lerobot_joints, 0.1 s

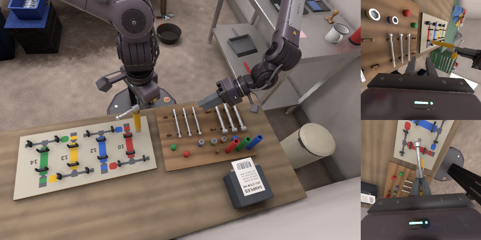R joints 107 15 -116 105 -65 10 62, 422 -29 1015, 0 0 -100, -90 -44 0, 7. L joints 42 67 -67 98 -48 30 115, 425 177 956, 0 -80 -60, -1 -60 80, 26. Torso joints 839. Base. Camera 754 -49 1522, -44 21 -87, 23 97 11
{"right_j1.pos": 106.6, "right_j2.pos": 15.4, "right_j3.pos": -116.4, "right_j4.pos": 104.7, "right_j5.pos": -64.7, "right_j6.pos": 10.0, "right_j7.pos": 62.1, "right_grip.pos": 6, "left_j1.pos": 42.2, "left_j2.pos": 67.5, "left_j3.pos": -66.9, "left_j4.pos": 98.2, "left_j5.pos": -48.3, "left_j6.pos": 29.5, "left_j7.pos": 115.2, "left_grip.pos": 23, "t1.pos": 839.3, "forward.pos": 0.0, "left.pos": 0.0, "turn_left.pos": 0.0}

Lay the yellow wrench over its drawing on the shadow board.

{"right_j1.pos": 109.5, "right_j2.pos": 19.7, "right_j3.pos": -120.1, "right_j4.pos": 108.8, "right_j5.pos": -62.2, "right_j6.pos": 10.3, "right_j7.pos": 43.9, "right_grip.pos": 0, "left_j1.pos": 46.9, "left_j2.pos": 67.4, "left_j3.pos": -68.8, "left_j4.pos": 100.6, "left_j5.pos": -56.3, "left_j6.pos": 15.3, "left_j7.pos": 116.5, "left_grip.pos": 23, "t1.pos": 839.0, "forward.pos": -0.1, "left.pos": 0.0, "turn_left.pos": 0.0}
